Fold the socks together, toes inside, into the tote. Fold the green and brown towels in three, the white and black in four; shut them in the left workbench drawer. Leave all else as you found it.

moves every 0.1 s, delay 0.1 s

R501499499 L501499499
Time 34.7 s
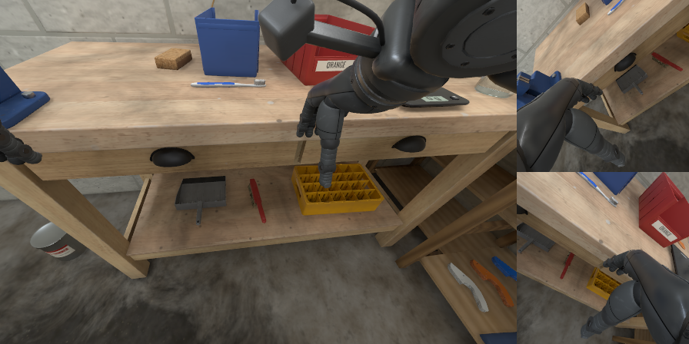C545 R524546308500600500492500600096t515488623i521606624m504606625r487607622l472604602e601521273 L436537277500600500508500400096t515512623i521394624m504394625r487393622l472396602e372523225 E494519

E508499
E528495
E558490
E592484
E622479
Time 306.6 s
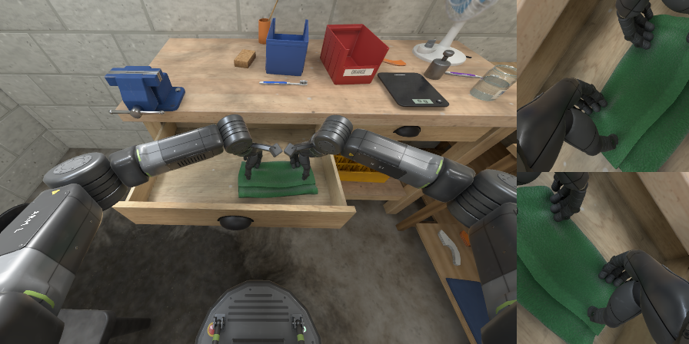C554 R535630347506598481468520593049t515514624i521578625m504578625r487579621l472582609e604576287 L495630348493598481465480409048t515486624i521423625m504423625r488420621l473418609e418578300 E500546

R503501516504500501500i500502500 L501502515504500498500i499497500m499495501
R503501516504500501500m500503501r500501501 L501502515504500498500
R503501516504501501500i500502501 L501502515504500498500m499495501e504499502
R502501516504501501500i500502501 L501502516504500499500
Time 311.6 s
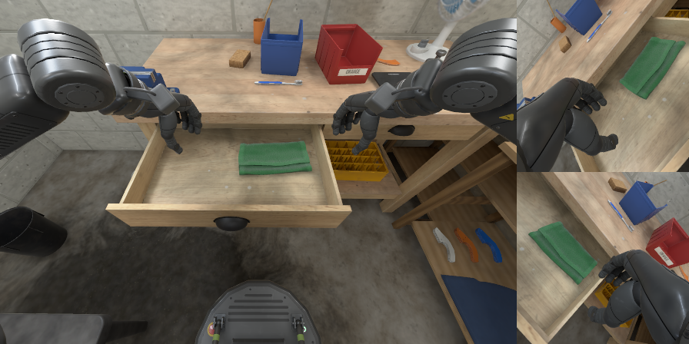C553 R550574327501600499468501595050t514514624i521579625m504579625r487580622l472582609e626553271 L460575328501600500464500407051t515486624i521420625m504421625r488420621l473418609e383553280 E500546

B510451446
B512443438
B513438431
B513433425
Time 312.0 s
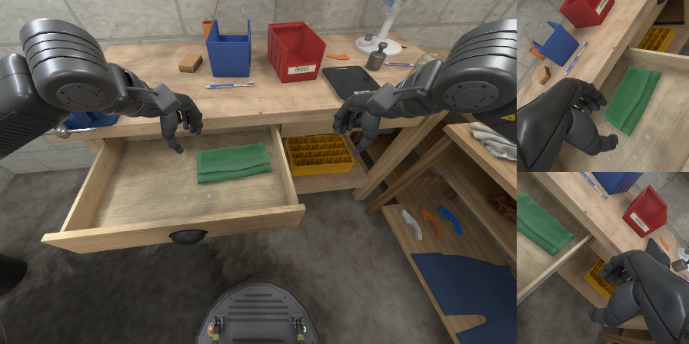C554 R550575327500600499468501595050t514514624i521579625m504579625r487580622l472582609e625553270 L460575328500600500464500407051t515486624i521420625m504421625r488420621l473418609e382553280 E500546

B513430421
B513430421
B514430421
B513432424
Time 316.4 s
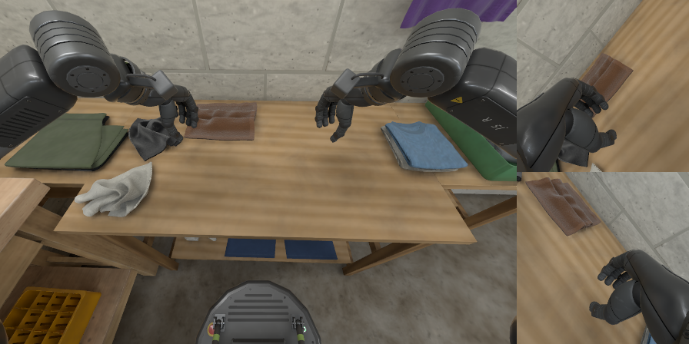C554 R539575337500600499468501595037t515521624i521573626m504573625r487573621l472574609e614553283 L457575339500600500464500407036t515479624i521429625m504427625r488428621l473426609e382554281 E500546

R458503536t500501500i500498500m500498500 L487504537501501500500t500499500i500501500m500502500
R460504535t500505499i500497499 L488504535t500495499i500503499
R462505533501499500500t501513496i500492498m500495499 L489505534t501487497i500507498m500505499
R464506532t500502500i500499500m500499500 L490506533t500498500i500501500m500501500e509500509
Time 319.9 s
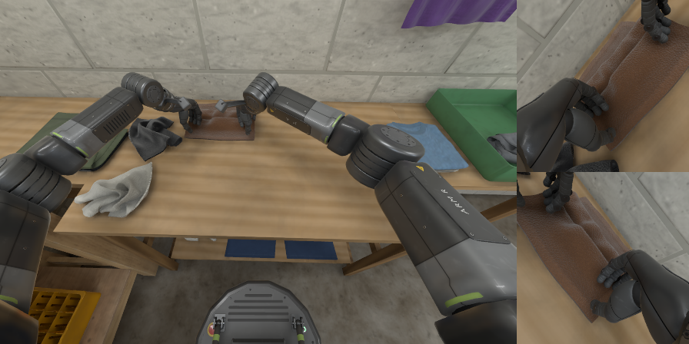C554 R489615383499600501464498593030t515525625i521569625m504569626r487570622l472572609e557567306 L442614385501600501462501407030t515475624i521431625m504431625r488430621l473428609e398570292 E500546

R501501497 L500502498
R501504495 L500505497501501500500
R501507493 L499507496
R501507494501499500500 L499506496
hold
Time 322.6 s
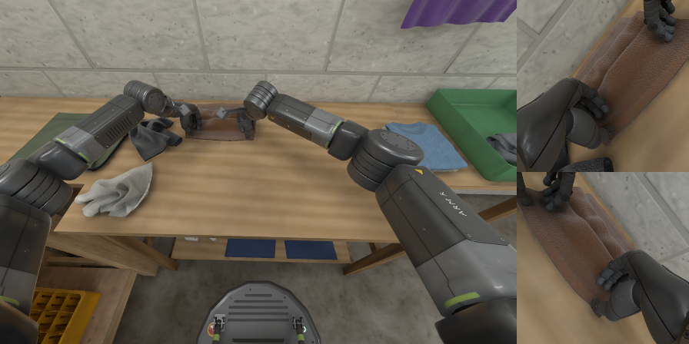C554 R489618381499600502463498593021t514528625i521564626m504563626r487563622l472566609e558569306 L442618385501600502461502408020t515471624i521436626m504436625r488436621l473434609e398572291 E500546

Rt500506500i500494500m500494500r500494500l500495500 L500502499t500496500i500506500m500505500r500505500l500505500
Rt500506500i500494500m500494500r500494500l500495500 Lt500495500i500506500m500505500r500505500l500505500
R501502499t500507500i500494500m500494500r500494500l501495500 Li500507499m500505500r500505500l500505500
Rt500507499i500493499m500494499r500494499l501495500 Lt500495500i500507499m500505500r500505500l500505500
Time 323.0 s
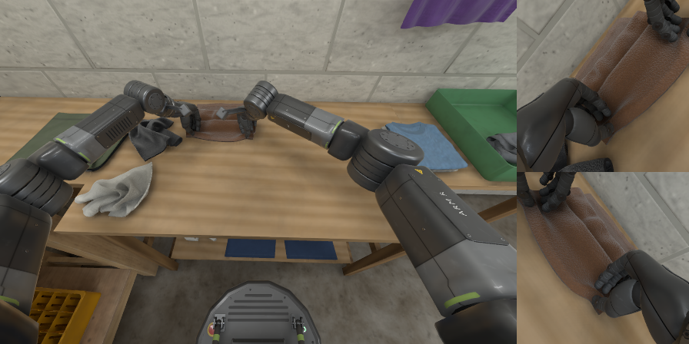C554 R488618381499600502463498593008t515533625i521557626m504556626r487555622l472560609e558569306 L442618385501600502461502408010t515467624i521443626m504442625r488442622l472441609e398572291 E500546

Rt500508499i500493499m500494499r500494499l500495500 Lt500495500i500507499m500505500r500505500l500505500
Rt500504499i500493498m500493499r500495500l500495500 Lt500495500i500506499m500505500r500505500l500505500
Rl500495500 L500502499t500493499i500507498m500505500r500505500l500506500
Rt501516495i499492497m500495497l500495500 Lt500498499i499503499m500505500r500505500
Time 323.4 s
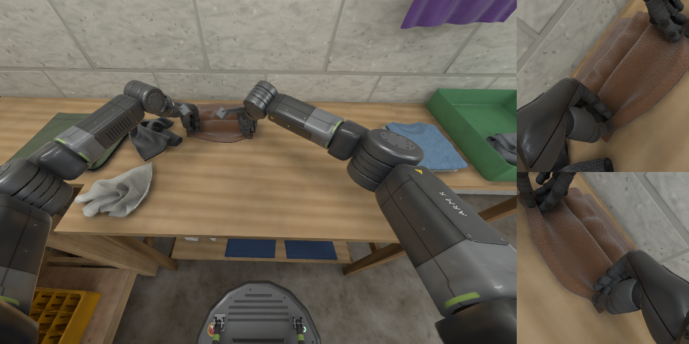C554 R488618382499600502463497593003t515535626i521552626m504552626r487548622l472554609e558569306 L442618385501600502461502408002t515464625i522447626m504447625r488448622l472447609e398572291 E500546

Rt503527490i498487495m501493496 Lt499495499i499503499m500501500r500504500
Rt504535485i498483493m501491495 Lt500485495i498509497m500503498
Lt502474490i498514494m501505496
Ri499483492 Lt503467485i498519492m501508495
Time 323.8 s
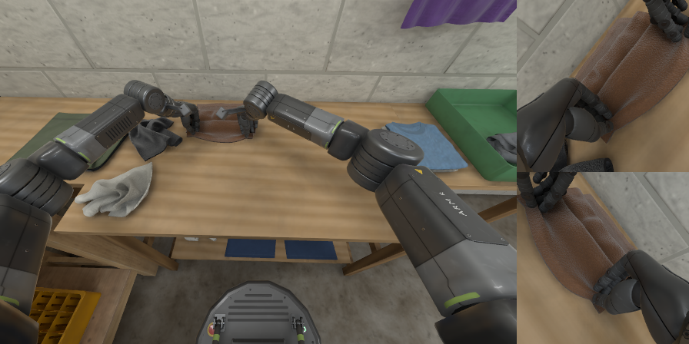C554 R488618381499600502463497593001t514535625i520551626m504552626r487547622l472549609e558569306 L442618385501600502461502408000t515463625i521447626m504449626r488453622l472451609e398572291 E500546

Ri501482492m501490495
R502503500 L500501500
Ri498482492 Lt503469486i498518492
R501503500 L501502500
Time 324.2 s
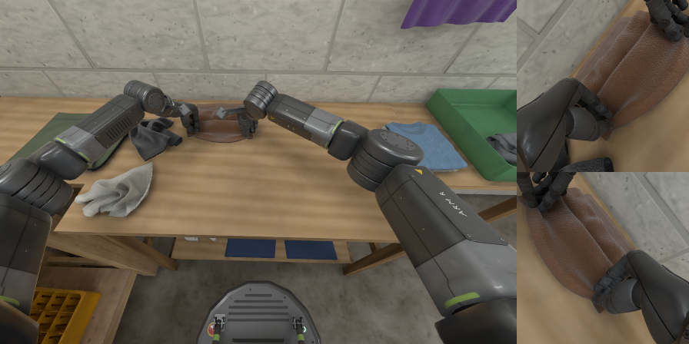C554 R488618382499600502463497593001t515536625i520551626m504552626r487547622l472549609e558569306 L442618385501600502461502408000t516462625i522447626m504449625r488453622l472451609e398572291 E500546

L501502500
R501502500 Li499519492
L500502501
R501503500
R501503500 L501501501
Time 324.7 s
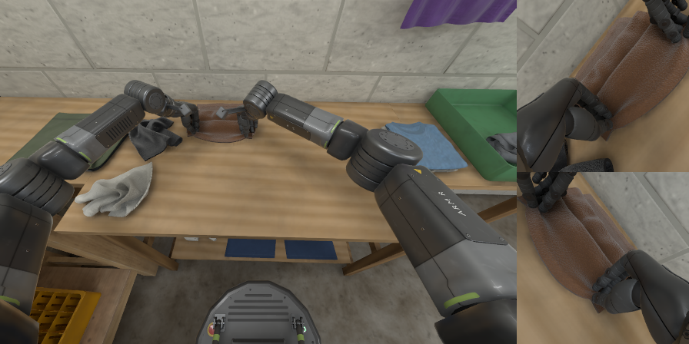C554 R488618382499600502463498593000t516536626i523551626m504552626r487547622l472549609e558569306 L442618385501600502461502408000t516461625i521447626m504449625r488453622l472451609e398572292 E500546

R501502501
L501502500
L501502500
R501503500
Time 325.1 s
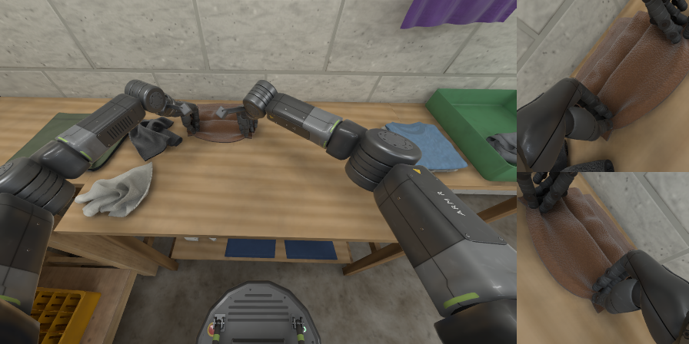C554 R488618382499600502463498593000t516536626i523551626m504551626r487547622l472549609e557569306 L442618386501600502461502408000t516461625i521447626m504449625r488453622l472451609e399572292 E500546

L501502500
R501502500 L501502501
R501502500
hold
hold
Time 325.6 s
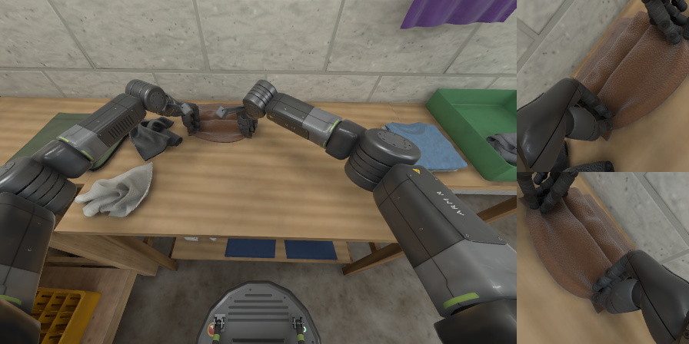C554 R488618383499600502463498593000t516536626i523551626m504551626r487547622l472549609e557569306 L442618386501600502461502408000t516461625i521447626m504449625r488453622l472451609e399572292 E500546

hold
R501498500 L501497499501500501500
R501493500501501499500 L501492499502500501500
R501486499502501499500 L500485498503500501500
R501479498504500500500 L500478497503500500500
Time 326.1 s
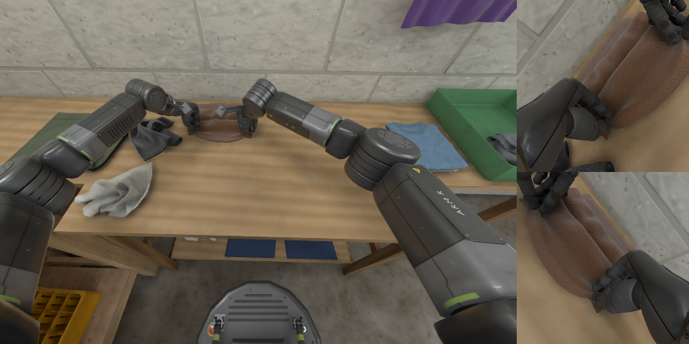C554 R488618383500600502463498593000t516536625i523551626m504551626r487547622l472549609e557568306 L442618386500600503461503408000t516461625i522447626m504449625r488453622l472451609e399572292 E500546

R502476497504500500500 L500475496504500500500
R502476498504500500500t503533485 L501475497504500500500
R501477498503500500500 L501476498504500500500
R501477499503500500500 L501476498503500500500
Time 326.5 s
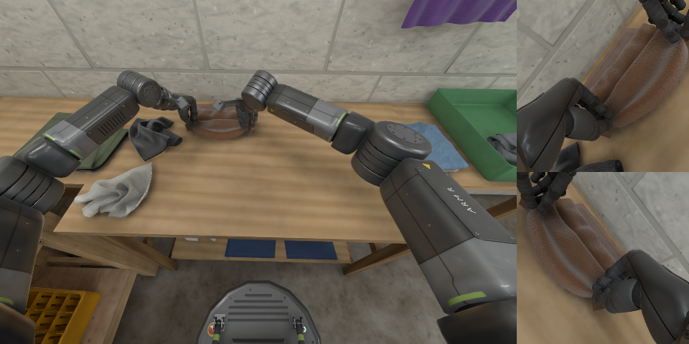C554 R488610382500600507464493593000t516537625i523552626m504550626r487547622l472549609e560565307 L442610385500600507461507408000t516461625i522447626m504449625r488453622l472451609e396569290 E500546

R501476498503500500500m501491495 L501477497503500501500
R502478498504500500500 L500478497503500501500
R501481498 L500481498503500500500
R501486499502500500500 L501486498502500500500
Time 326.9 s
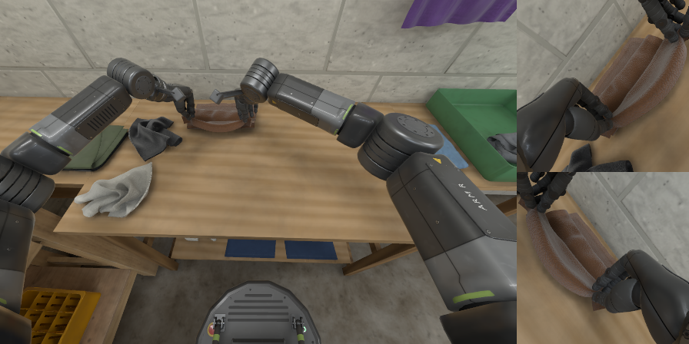C554 R488601382500599512464489593000t516538625i523552626m504550626r487547622l472549609e562561307 L442601385499599512461511408000t516461625i522447626m504449625r488453622l472451609e394567289 E500546

hold
R501497499
hold
hold
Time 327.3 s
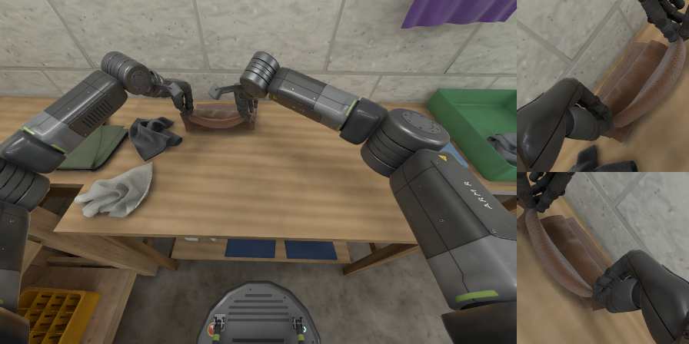C554 R488598382500599513464488592000t516538625i523552626m504550626r487547622l472549609e562559307 L442598384500599514461512409000t516461625i522447626m504449625r488453622l472451609e393566289 E500546

L501498499
R501497499 L501497499501500500500
R501490500502500500500 L501490499502500500500
R502481500504500500500 L501481500504500500500
R503469501506500500500 L502469500505500500500
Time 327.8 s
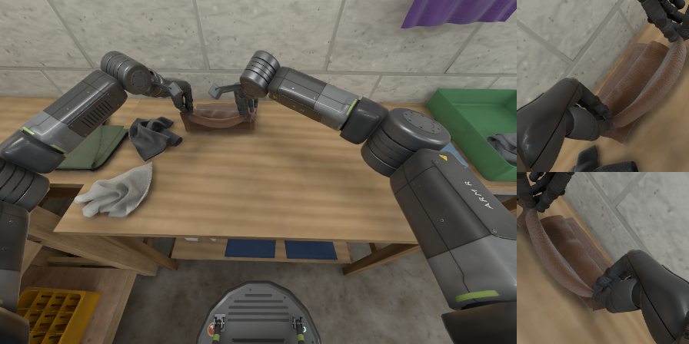C554 R488597382500599514464487592000t516538625i523552626m504550626r487547622l472549609e562559307 L442597384500599514461513409000t516461625i522447626m504449625r488453622l472451609e393566289 E500546

R504462501507500500500 L502461500507499500500e497486501
R505458501507500500500 L504457500507500500500e497484501
R506458500508500500500 L504458499508500500500
R507457500508500500500 L506458499508500500500
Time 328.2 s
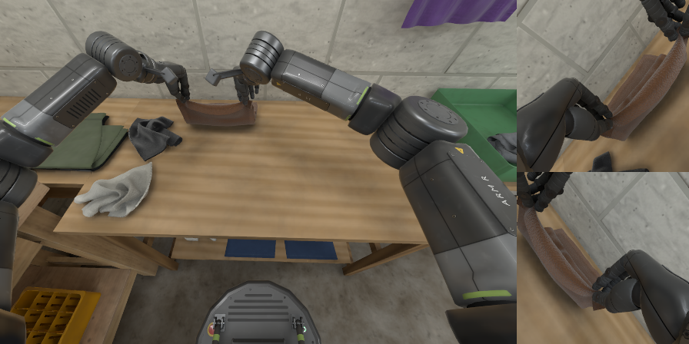C554 R489584383501598522464480591000t516538625i523552626m504550626r487547622l472549609e564553307 L442584385500597522462521410000t516461625i522447626m504449625r488453622l472451609e392561289 E500546

R508458499508500500500 L506458499508500500500
R509459498507500500500e507487498 L506458498508500500500
R509459498508500500500 L507460498507500500500
R509459498507500500500 L507459497507500500500m500509496
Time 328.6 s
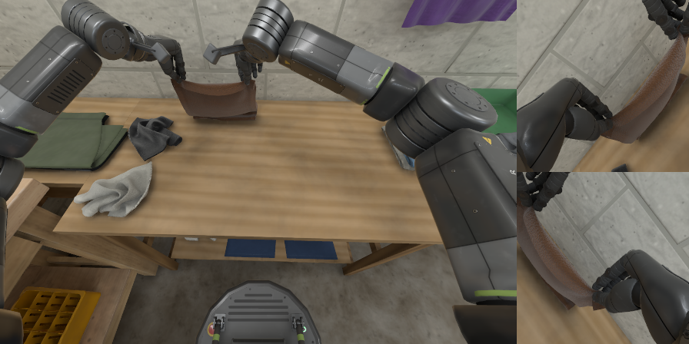C554 R492568384501595532464470588000t516538625i523552626m504550626r487547622l472549609e568546307 L444568385500595532462530413000t516461625i522447627m504449625r488453622l472451609e391556289 E500546

R510459498507500500500 L508459497506500500500
R511457497506499500500 L510456496506500500500
R512455496506499500500 L512456496506500500500t503469486
R515454495506500500500 L514455494506500500500i498520491e507481505
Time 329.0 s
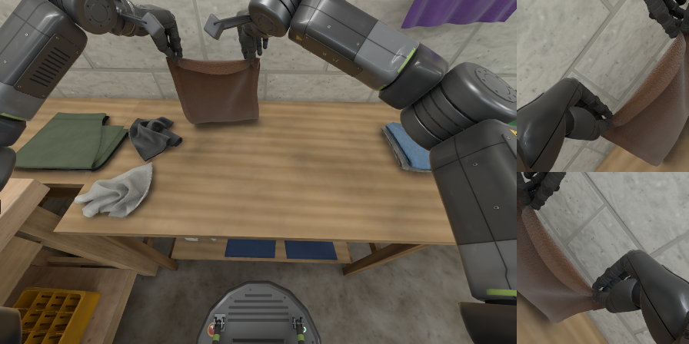C554 R495553384501591541463462585000t516538625i523552626m504550626r487547622l472549609e571541306 L447553385500592540462537415000t516460625i522447627m503450625r488453622l472451609e393551290 E500546

R516455494506500500500 L515454493506500500500
R517456493506500500500 L517455492506500500500i498521491
R518458493506500500500 L519458492506500500500
R519461493506500500500 L521461493506500500500
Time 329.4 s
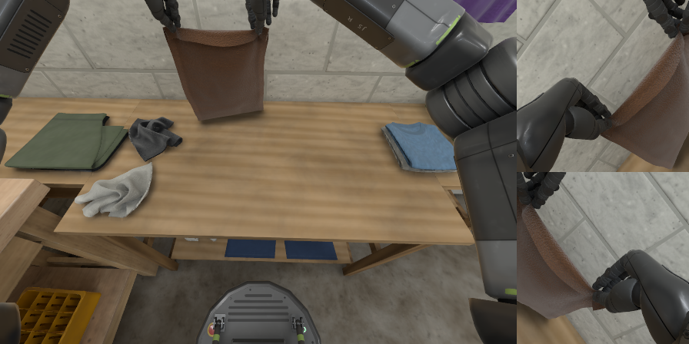C554 R501536382501588548463456582000t516538625i523552626m504550626r487547622l472549609e575533304 L452536384500588547462544419000t515459625i520446627m503450625r488453622l472451609e395544293 E500546

R521465494506500500500 L522465492506500500500
R523471493505500500500e515494494 L523471492506500500500
R525477493505500500500e518500494 L525476492505500500500
R528481493504500500500 L529481494504500500500
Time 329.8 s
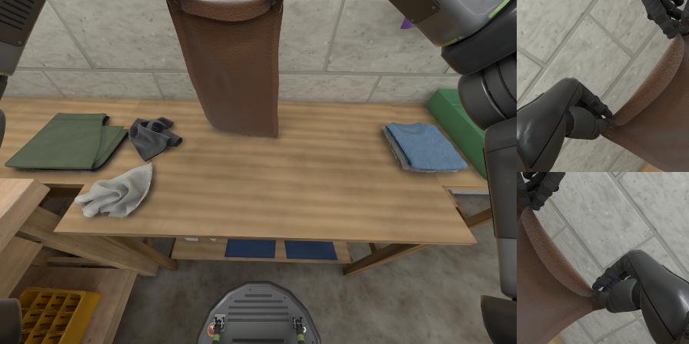C554 R508523381501584554463450578000t516538625i523552626m504550626r487547622l472549609e580528301 L460523381501584554462550422000t516460625i521446627m503450625r488453622l472451609e400539295 E500546

R533484494503500500500 L533484494503500500500e520486509
R539487494502500500500 L539487493e522487509
R542489493502500500500 L542489493502500500500e525489510
R536493494 L536493494502500500500e523491509
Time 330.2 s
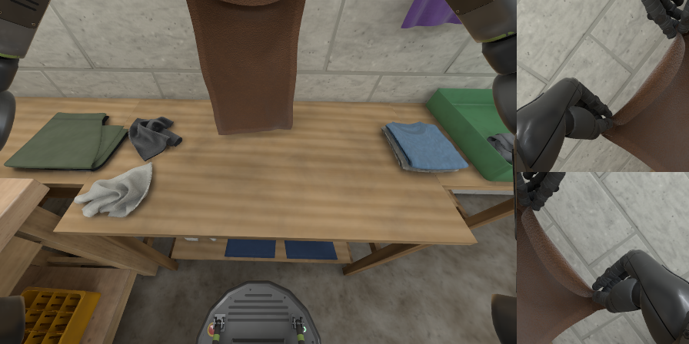C554 R520516378501582558463447576000t516538625i523552626m504550626r487547622l472549609e589528298 L472516379501582557462553424000t516460625i522446627m503450625r488453622l472451609e407534298 E500546

R526495496501500500500 L526496496e518495507
R513498497 L513498497501500500500e510498504
hold
hold
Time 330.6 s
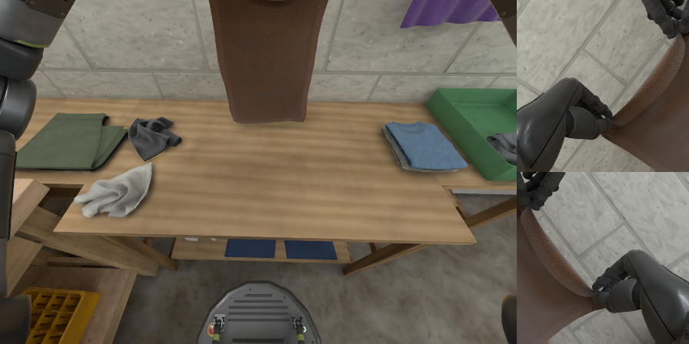C554 R531514377501581559463445575000t516538625i523553626m504550626r487547622l472549609e596530294 L483515378500581559462554425000t516459625i522446627m503450625r488453622l472451609e413531301 E500546

hold
hold
hold
hold
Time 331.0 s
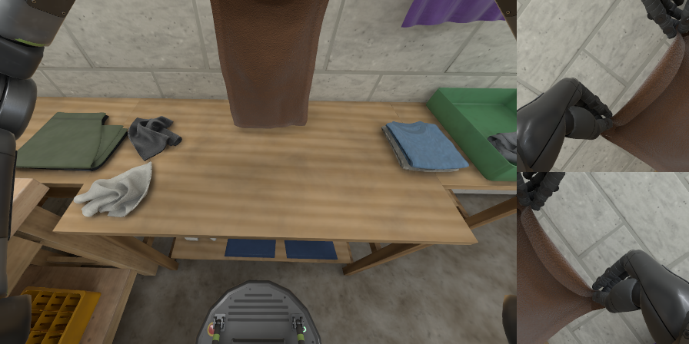C554 R531514377501581559463445575000t516538625i523553626m504550626r487547622l472549609e596530294 L483514378500581559462555425000t516459625i522446627m503450625r488453622l472451609e414531301 E500546

R499500499
hold
L499499498
hold
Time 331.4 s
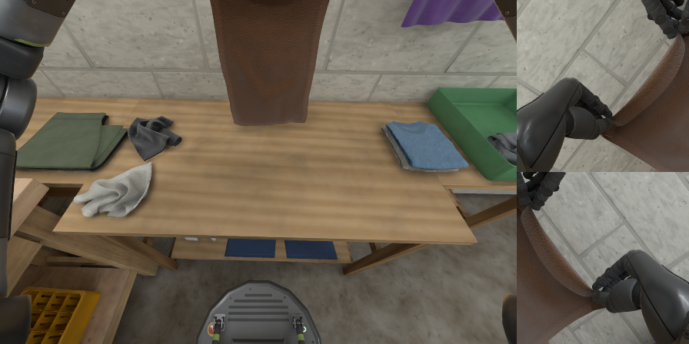C554 R531514377501581559463446575000t516538625i523553626m504550626r487547622l472549609e596530294 L483514378500581559462555425000t516459625i522446627m503450625r488453622l472451609e414531301 E500546

hold
hold
hold
hold
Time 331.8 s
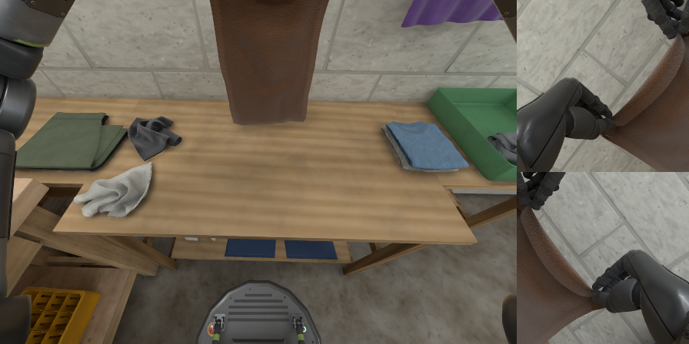C554 R531514377501581559463446575000t516538625i523553626m504550626r487547622l472549609e596530294 L483514377500581559462555425000t516459625i522446627m503450625r488453622l472451609e414531301 E500546

hold
hold
hold
hold
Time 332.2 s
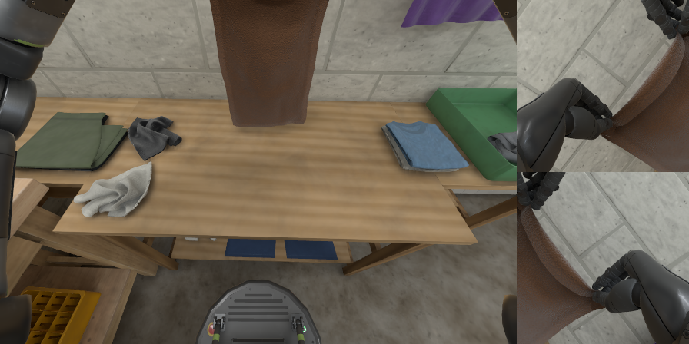C554 R531514377501581559463446575000t516538625i523553626m504550626r487547622l472549609e596530294 L483514377500581559462555425000t516459625i522446627m503450625r488453622l472451609e414531301 E500546

hold
hold
R499505499 L500506499
R499513499499500500500 L499513499499500500500
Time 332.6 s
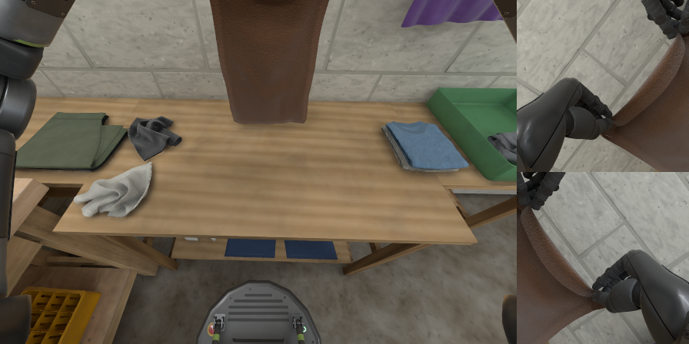C554 R531514377501581559463446575000t516538625i523553626m504550626r487547622l472549609e596530294 L483514377500581559462555425000t516459625i522446627m503450625r488453622l472451609e414531301 E500546

R500522499498500500500 L499522499498500500500
R500526498497500500500 L499526498497500500500
R500529495497500501500 L500529495496500500500
R499528492497500500500 L499528492496500500500
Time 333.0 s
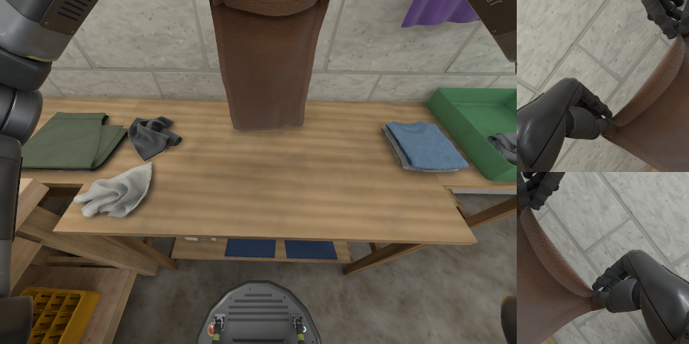C554 R531522377501582557463447577000t516538625i523552626m504550626r487547622l472549609e598533294 L483522377500582557462553424000t516460625i522446627m503450625r488453622l472451609e412535301 E500546

R500527488496500500500 L499527488496500500500
R500525484495500500500 L499526484496500500500e489511496
R500525481495500500500 L499525481495500500500
R499524480494500500500 L500523480494500500500
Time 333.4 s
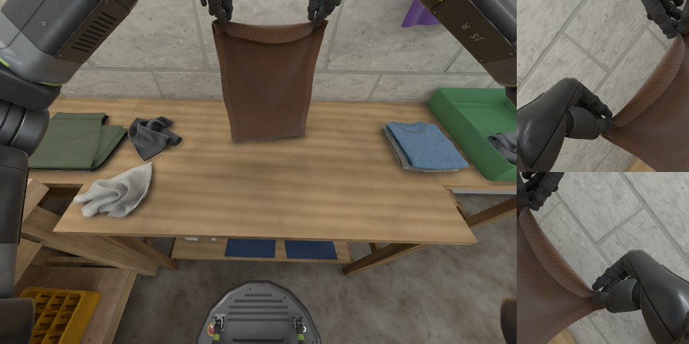C554 R531533373501585553464451579000t516538625i523552626m504550626r487547622l472549609e601538293 L482533373500585553462549422000t516460625i522446627m503450625r488453622l472451609e409541300 E500546

R499524480493500500500 L500524480493500500500
R500522480493500500500 L500523480493500500500
R500522480493500500500 L499522479493500500500
R499522478493500500500 L500521478493501501500
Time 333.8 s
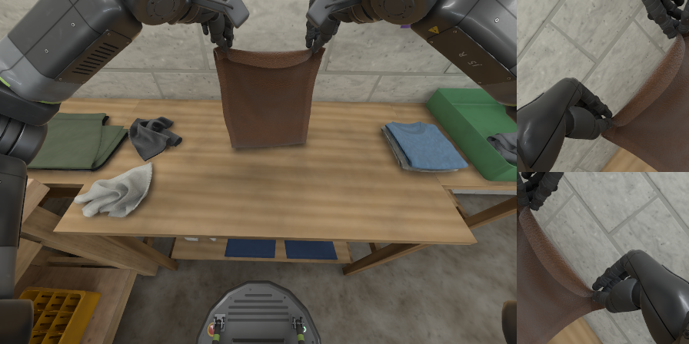C554 R531543366500589546464457583000t516538625i523552626m504550626r487547622l472549609e605541291 L482543366501589546462543418000t516460625i522446627m503450625r488453622l472451609e405545299 E500546

R499520477493500500500 L499520478493500501500
R499520477494500500500 L500521477493500500500
R500521477494500500500 L499521477493500500500
R500521477493500500500 L499521477493500500500
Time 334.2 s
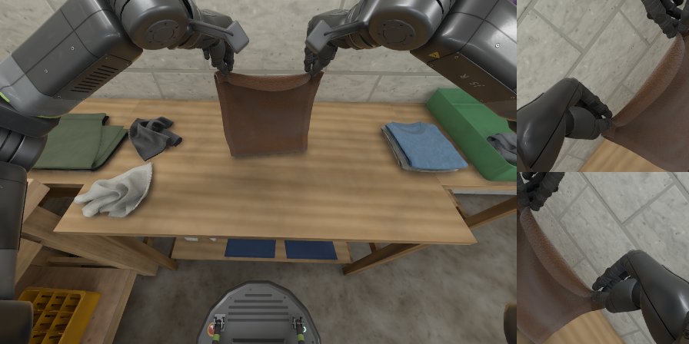C554 R530551357500592538464465586000t516538625i523552626m504550626r487547622l472549609e608544289 L482552358500593538462535414000t516460625i522446627m503450625r488453622l472451609e403548298 E500546

R499521477493500500500 L500520477493500500500e495505497
R499521477493500500500 L500521477493500500500e493505496
R500521478492500500500 L500520477493500500500
R500520478491500500500 L499521478492500500500
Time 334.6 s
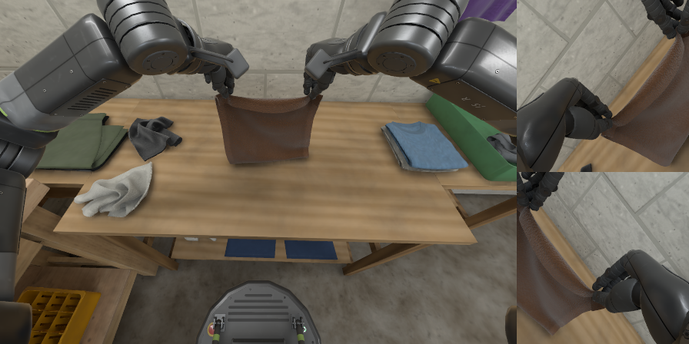C554 R530560348500595530464472589000t516538625i523552626m504550626r487547622l472549609e610546287 L482560349500596529462527412000t516460625i522446627m503450625r488453622l472451609e401550297 E500546

R500521478491500499500 L499521478491500500500
R499521478491500500500 L500521478491500500500
R499520478491500500500 L500520478491500500500
R499520478491500500500 L500520478491500501500
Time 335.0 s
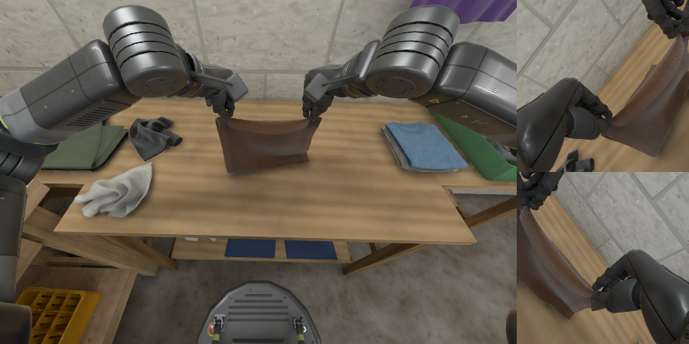C554 R530569340500598519464483592000t516538625i523552626m504550625r487547622l472549609e612548286 L482569340500598519462517409000t516460625i522446627m503450625r488453622l472451609e399554296 E500546

R500520477491499500500 L499520478490500501500
R500521477490499500500 L500521477490500500500
R500520478491500500500 L500521478491500500500
R499522478490500500500 L500522478491500500500
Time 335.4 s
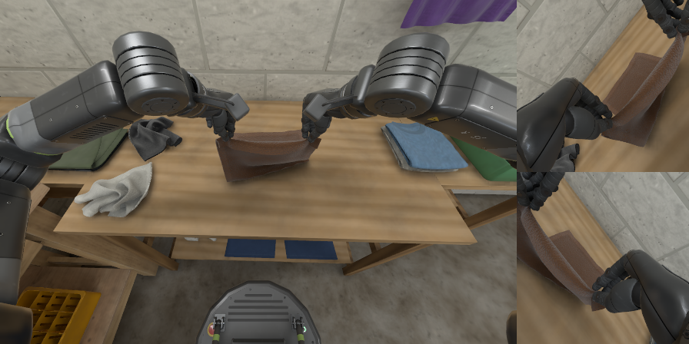C554 R530577331500600507463493593000t516538625i523552626m504550625r487547622l472549609e613551284 L482577332500600506462506408000t516460625i522446627m503450625r488453622l472451609e398557295 E500546

R499521479491500500500 L499522478491500500500
R499522479490500500500 L499521479490500500500
R500522479490500500500 L500521479490500500500
R500523479490500500500 L500522479490500500500
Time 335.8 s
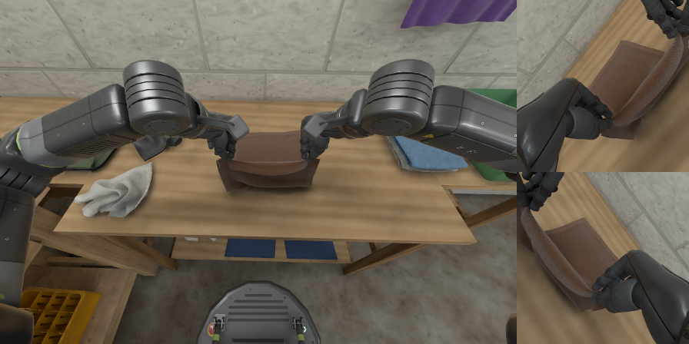C554 R530586323500600494464505593000t516538625i523552626m504550625r487547622l472549609e614554283 L482586323500600494462495408000t516460625i522446627m503450625r488453622l472451609e397561294 E500546

R500522480490500500500 L500523479490500500500e497509496
R499521481490500500500 L499522480490500500500
R499518483492500500500 L499518484492500500500
R500513488495500500500 L500513489494500500500
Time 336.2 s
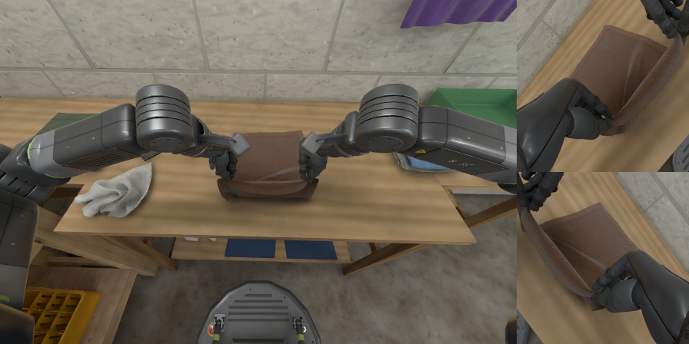C554 R530595315499598481464518592000t516538625i523552626m504550625r487547622l472549609e615558282 L482595315500598481462482409000t516460625i522446627m503450625r488453622l472451609e396565293 E500546

R500506493497500500500 L500506494
L500502497
hold
hold
